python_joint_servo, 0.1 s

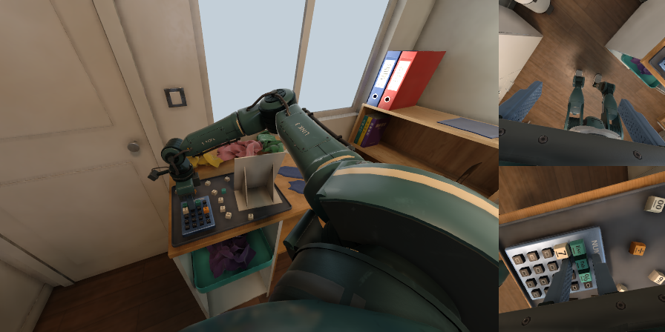R joints 101 38 -120 88 -80 68 -17, 509 -225 47, 0 -1 -100, 89 -46 0, 30. L joints 138 42 -109 106 -53 95 -120, 380 170 335, 0 0 -100, 0 -100 0, 110. Torso joints 454. Base. Head -48 36. Camera 88 -65 498, 54 -60 -59, -74 -67 0
right.servo_j([1.765, 0.672, -2.100, 1.542, -1.396, 1.179, -0.297])
right.gripper.move(0.030)
left.servo_j([2.404, 0.728, -1.897, 1.856, -0.923, 1.656, -2.089])
left.gripper.move(0.110)
torso.move(0.454)
base.move(0.000, 0.000, 0.000)
head.move(-0.837, 0.630)

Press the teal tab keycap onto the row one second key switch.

right.servo_j([1.808, 0.715, -2.090, 1.538, -1.371, 1.226, -0.252])
left.servo_j([2.404, 0.727, -1.897, 1.856, -0.923, 1.656, -2.088])
